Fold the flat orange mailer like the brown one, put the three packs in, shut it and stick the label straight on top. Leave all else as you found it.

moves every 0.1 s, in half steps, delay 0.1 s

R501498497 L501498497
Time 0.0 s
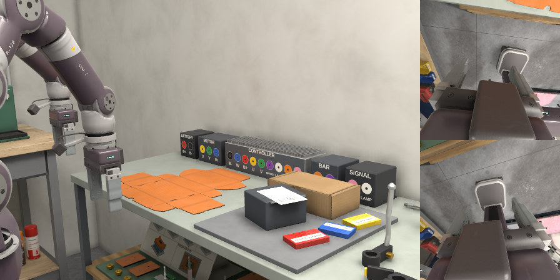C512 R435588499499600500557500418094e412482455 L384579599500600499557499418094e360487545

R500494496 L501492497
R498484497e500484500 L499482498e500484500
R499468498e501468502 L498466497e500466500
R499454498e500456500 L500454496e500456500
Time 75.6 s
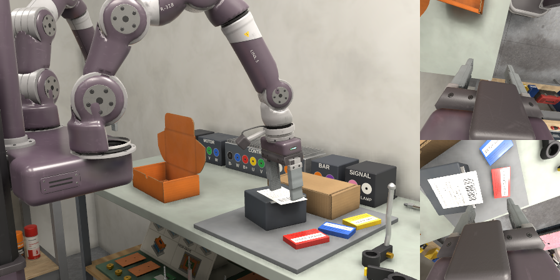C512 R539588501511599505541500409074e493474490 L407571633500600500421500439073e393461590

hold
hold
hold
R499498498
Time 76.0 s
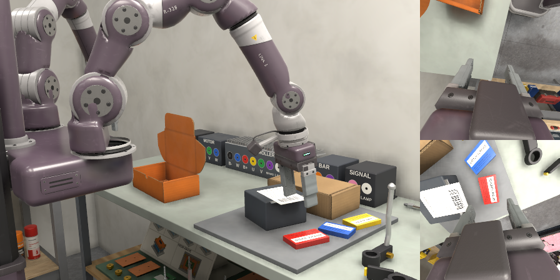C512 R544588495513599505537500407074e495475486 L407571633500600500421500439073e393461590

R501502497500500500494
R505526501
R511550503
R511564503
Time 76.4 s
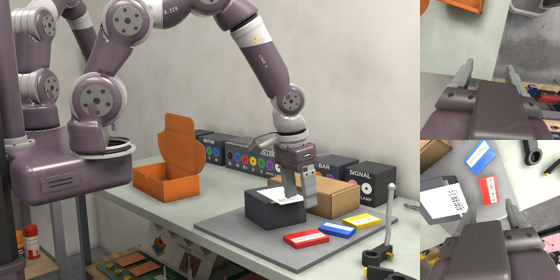C512 R545592495513599505537500407068e499480487 L407571633500600500421500439073e393461590

R509566504
R507564503
R505560501
R504548502
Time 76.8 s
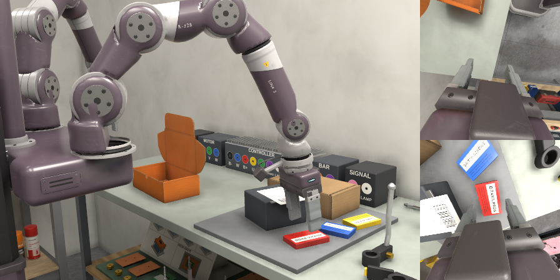C512 R547605496512599505537500407068e504488488 L407571633500600500421500439073e393461590

R503534501
R500516500
hold
hold
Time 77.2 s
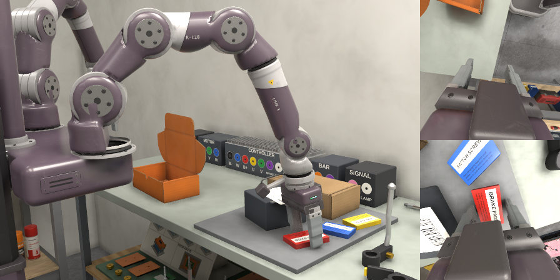C512 R548613496513599505537500407068e507495489 L407571633500600500421500439073e393461590

hold
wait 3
R500496500
hold
hold
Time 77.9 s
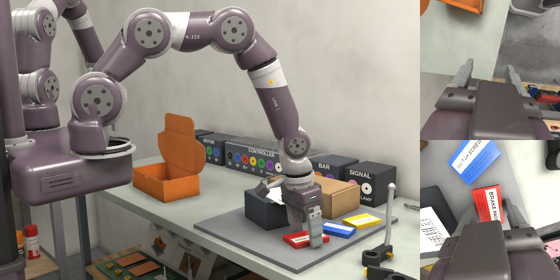C512 R548612497513599505537500407068e507494489 L407571633500600500421500439073e393461590

hold
R497498499500500500495
hold
R499498498500500500495
hold
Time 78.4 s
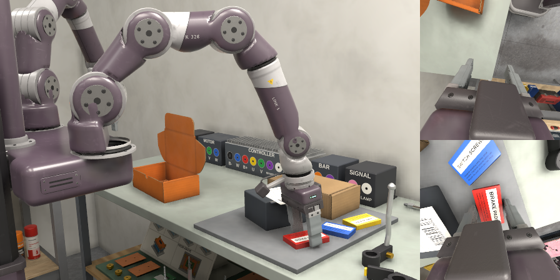C512 R548612497513599505537500407059e507494489 L407571633500600500421500439073e393461590

R499500498500500500495
hold
R497498499500500500495
hold
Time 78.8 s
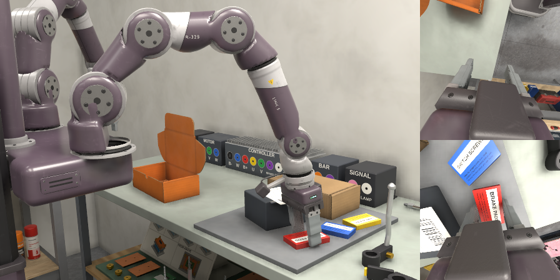C512 R548612497513599505537500407055e507494489 L407571633500600500421500439073e393461590

R497494499
R497486499
R499460498
R499422498
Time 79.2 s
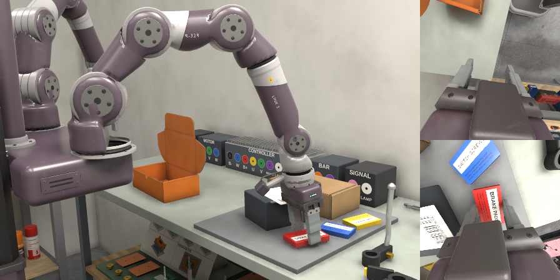C512 R548609497513599505537500407055e506491488 L407571633500600500421500439073e393461590

R495396503
R487390510
R470412528
R445450552
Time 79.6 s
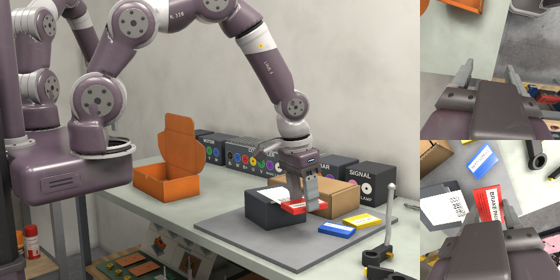C512 R545588499513599505537500407054e496476489 L407571633500600500421500439073e393461590

R429482571
R421496578500498500500
R419500579503496501500
R418500578503494501500
